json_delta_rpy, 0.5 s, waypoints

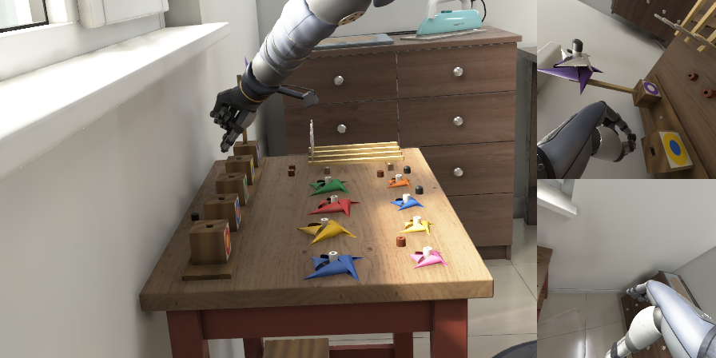R 545 -226 389, 0 0 -100, 100 0 0, 96, tips 15 -12 123, 21 106 124, 4 106 125, -13 107 122, -28 104 102. L 674 322 84, 41 34 -85, -76 64 -11, 2, tips 14 -35 125, 16 -60 126, 6 -44 68, -10 -41 60, -22 -40 55. Base. Camera -263 1243 393, 64 -71 -29, -76 -65 -8

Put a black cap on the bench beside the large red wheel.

{"right": {"position": {"x": 0.0, "y": -0.2, "z": -0.1}}, "left": {"position": {"x": -77.0, "y": -6.3, "z": 22.8}, "rotation": {"roll": 0.0, "pitch": 0.2, "yaw": 0.0}, "grip": 0.00, "thumb": {"thumb_x": 0.7, "thumb_y": -7.2, "thumb_z": -2.0}, "index": {"index_x": 1.2, "index_y": 7.9, "index_z": -2.2}, "middle": {"middle_x": 0.0, "middle_y": 0.0, "middle_z": -1.0}, "ring": {"ring_x": -0.2, "ring_y": 0.0, "ring_z": -0.7}, "little": {"little_x": 0.6, "little_y": 0.5, "little_z": -0.3}}, "base": {"forward": -0.1, "left": 0.0, "turn_left": 0.0}}
